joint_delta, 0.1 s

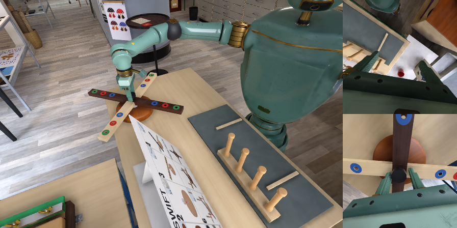R joints 113 52 -110 58 -110 102 -161, 597 -476 99, 0 -1 -100, 72 70 -1, 47. L joints 147 65 -108 112 164 -131 95, 421 326 278, 0 0 -100, 0 100 0, 110. Torso joints 241. Base. Camera 918 186 625, -47 -55 -69, -72 69 -5

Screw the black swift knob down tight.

R500498499494501501496460 B500500500
